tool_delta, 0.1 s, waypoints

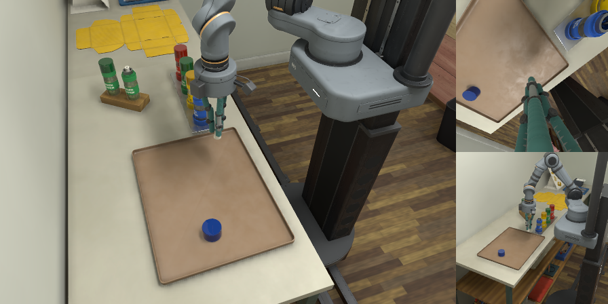R -31 633 708, 0 100 0, -31 0 95, 12. Base. Camera 766, 0 71 70, 100 0 0

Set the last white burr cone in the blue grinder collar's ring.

R500552486499499500488 B500500500
